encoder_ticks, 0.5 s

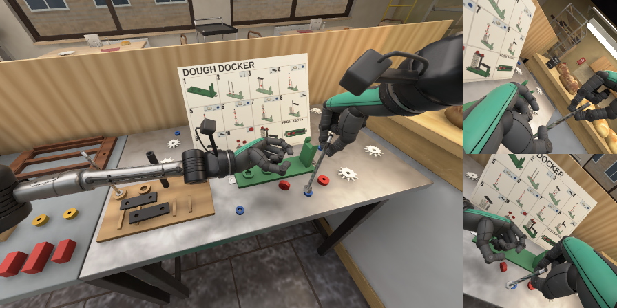R joints 117 63 -80 130 78 -78 53, 480 -133 189, -1 0 -100, 96 29 -1, 0, tips 15 37 124, 16 55 126, 6 45 63, -10 43 56, -22 41 51. L joints 85 49 -90 115 40 3 121, 489 -80 136, -27 -96 -8, -96 26 7, 16, tips 17 -25 107, 17 -69 108, 6 -43 74, -10 -40 66, -21 -39 60. Torso joints 134. Base. Head 8 28. Camera 211 13 411, 71 12 -69, 13 -99 -4
3379,2760,1132,3524,2931,1156,2649,0,15,37,124,16,55,126,6,45,63,-10,43,56,-22,41,51,3015,2606,1028,3354,2505,2077,3423,16,17,-25,107,17,-69,108,6,-43,74,-10,-40,66,-21,-39,60,134,0,0,2048,2139,2363

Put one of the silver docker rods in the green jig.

3381,2760,1135,3525,2933,1154,2649,0,16,45,122,18,47,122,6,45,63,-10,43,56,-21,41,51,3067,2741,988,3450,2350,2115,3604,16,17,-25,107,17,-69,108,6,-44,73,-10,-40,66,-21,-39,60,133,0,0,2048,2139,2363
